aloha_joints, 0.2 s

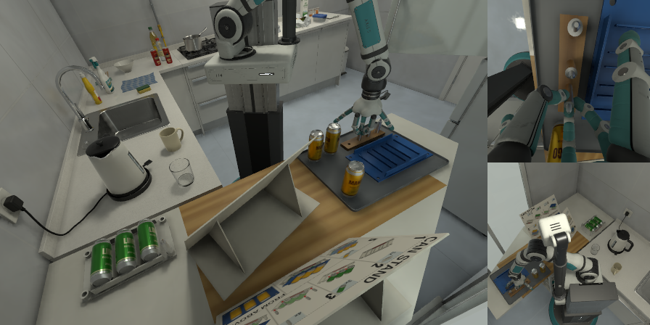R joints -84 50 105 0 24 95, 109 501 68, 0 0 -100, 98 -19 0, 9, tips 0 -12 145, 105 -34 136, 8 10 146, -7 11 146, -104 -34 137. Torso joints 871. Camera 942 301 637, -69 -28 -67, -26 96 -13
[-1.471, 0.880, 1.834, 0.004, 0.422, 1.658, 0.06, 0.000, -0.012, 0.145, 0.105, -0.034, 0.136, 0.008, 0.010, 0.146, -0.007, 0.011, 0.146, -0.104, -0.034, 0.137, 0.871]

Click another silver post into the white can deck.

[-1.471, 0.877, 1.835, 0.004, 0.424, 1.658, 0.13, 0.000, 0.019, 0.118, 0.100, -0.032, 0.140, -0.010, -0.014, 0.123, 0.010, -0.014, 0.122, -0.098, -0.032, 0.141, 0.871]
